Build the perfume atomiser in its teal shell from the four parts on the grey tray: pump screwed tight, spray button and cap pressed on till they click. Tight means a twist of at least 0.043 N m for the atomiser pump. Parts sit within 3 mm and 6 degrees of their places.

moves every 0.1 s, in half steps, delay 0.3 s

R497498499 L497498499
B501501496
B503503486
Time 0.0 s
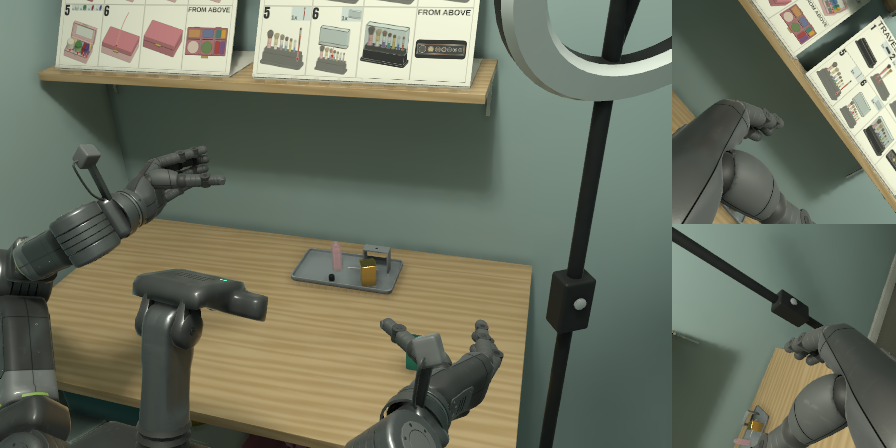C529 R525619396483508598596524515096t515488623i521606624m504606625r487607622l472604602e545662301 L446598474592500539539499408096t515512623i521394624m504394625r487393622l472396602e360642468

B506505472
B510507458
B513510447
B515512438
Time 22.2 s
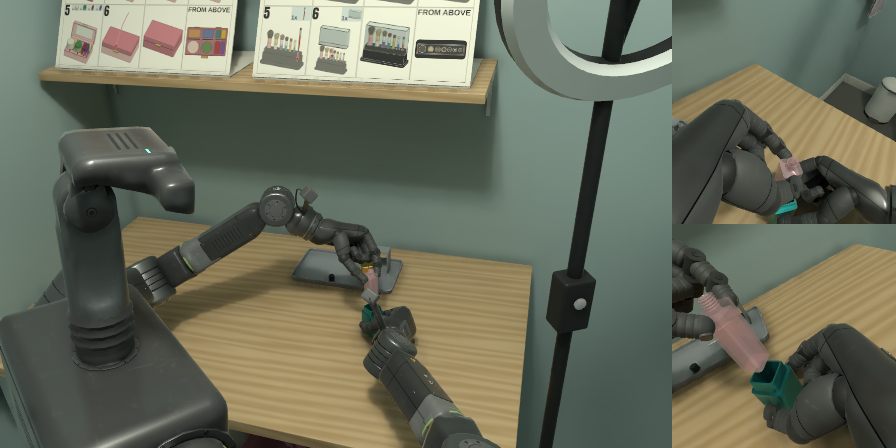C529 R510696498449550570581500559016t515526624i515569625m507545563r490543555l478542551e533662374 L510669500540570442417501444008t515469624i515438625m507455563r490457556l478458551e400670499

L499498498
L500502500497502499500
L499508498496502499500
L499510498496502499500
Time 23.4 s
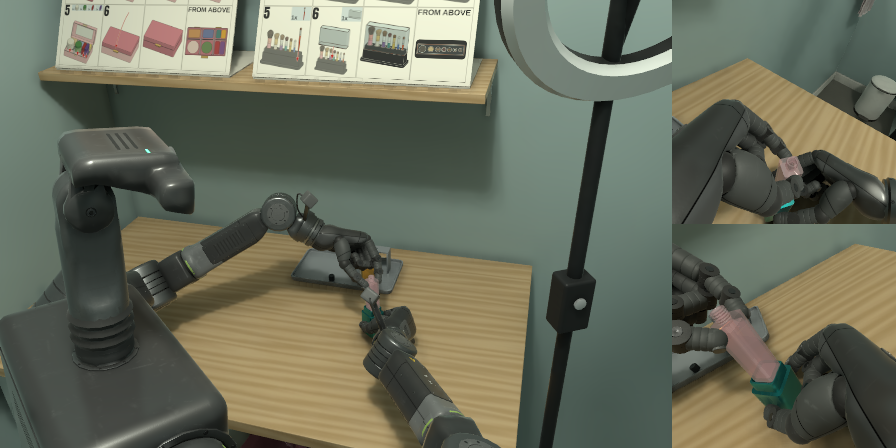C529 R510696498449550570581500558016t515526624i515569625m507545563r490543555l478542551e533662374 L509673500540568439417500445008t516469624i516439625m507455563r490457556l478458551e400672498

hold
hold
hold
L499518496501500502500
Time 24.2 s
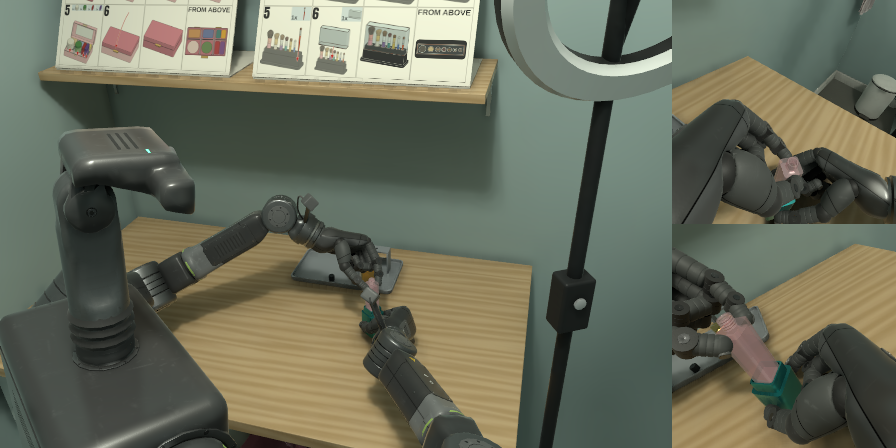C529 R510696498449550570581500558016t515526624i515569625m507545563r490543555l478542551e533662374 L510678500540568438417499445008t516469624i516439625m507455563r490457556l478458551e399673497

L499522498t501491498i501509498
L499510498t500497499i500503499
Lt500501500i500500499
Lt500501500i500499500
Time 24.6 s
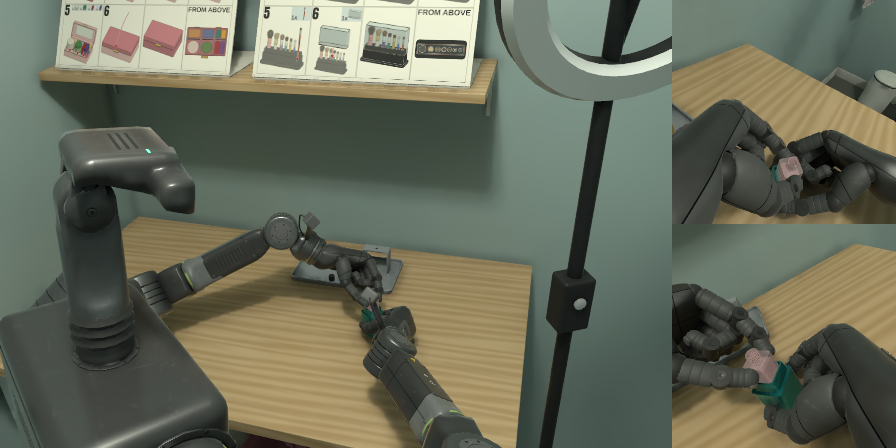C529 R510696498449550570581500558016t515526624i515569625m507545563r490543555l478542551e533662374 L509684500540568438416499445008t516469624i515438625m507455563r490457556l478458551e398676496

Lt500502500i500498500
Lt500502500i500498500
Lt500503500i500498500
Lt500502500i500497500m500500502r500501502l500501501
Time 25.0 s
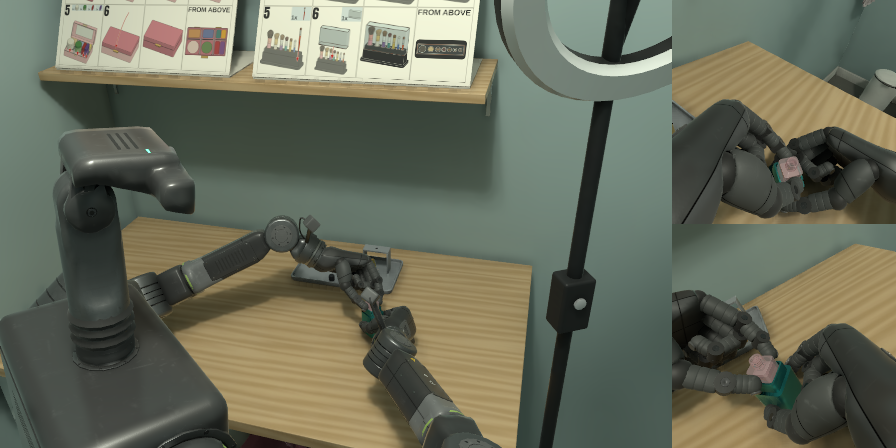C529 R510696498449550570581500558016t515526624i515569625m507545563r490543555l478542551e533662374 L509685499540568438417499445011t515472624i515436625m507455563r490457556l478458551e398676495

Lm500501506r501504504l501503503
Li500498500r500501505l500501504
Lm499500506r500501503l501501503
Lt500501500m499499504r500499505l501501506
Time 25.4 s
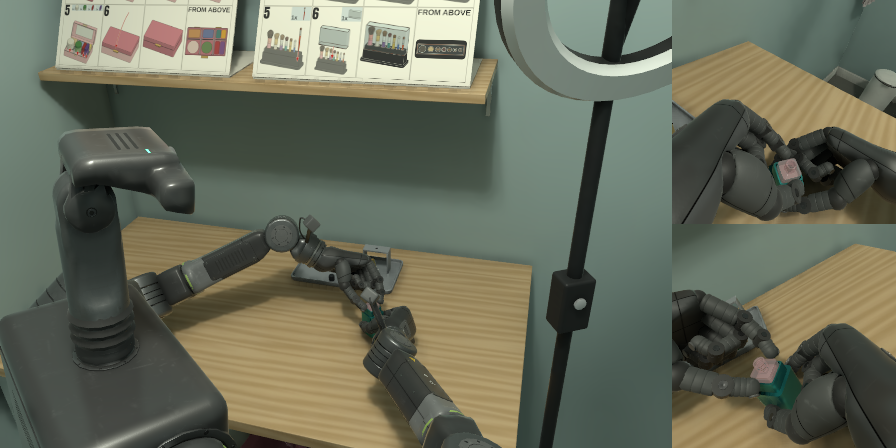C529 R510696498449550570581500558016t515526624i515569625m507545563r490543555l478542551e533662374 L509685499539568438417499445014t515474624i515433625m507456567r490460559l478460553e398676495

Lm500500502
L498494501t500501501m500500502
L495480510m500500502r500500502
L489464523503498501500t500499500i500502500m500501503r500501502
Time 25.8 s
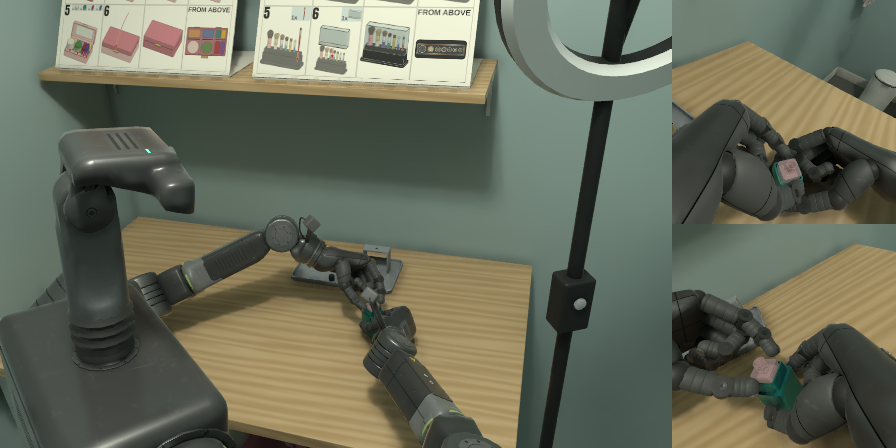C529 R510696498449550570581500558016t515526624i515569625m507545563r490543555l478542551e533662374 L509685499540568438417499445016t515474624i515432625m506455571r490459564l479461558e398676495

R499500498 L485460537510490505500t500494500i500504500
L486466547518480511500i500504500
L487476551520474516500i500504500
R501502497 L489482554522472520500t500497499i500504499r500500499
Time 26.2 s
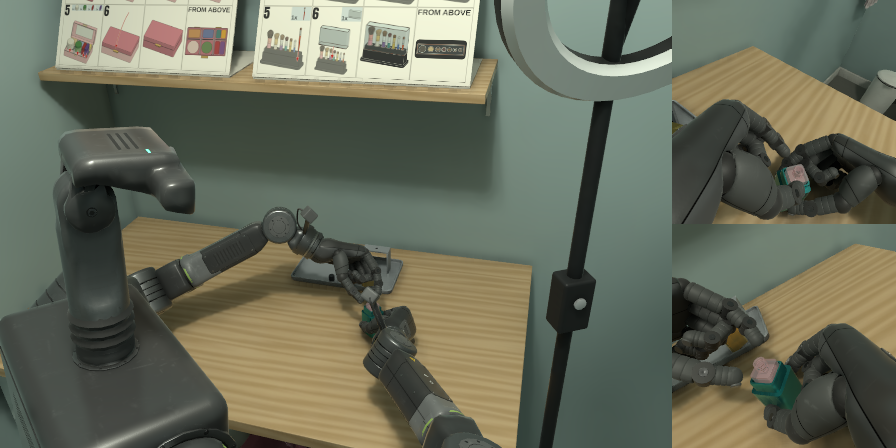C529 R510696498449550570581500558016t515526624i515569625m507545563r490543555l478542551e533662374 L507680505540571442418499442013t515473624i515433625m506456574r490459566l479461559e397673498

L491488556522474520500t500499500i500502500r499500500
L492492558522474520500t500497499i500503499
L492496558520472521500t501493498i501506498m500500498r500500498l500499498
L494498557518472523500t500501500i500500501m500500501r501500500l500499500
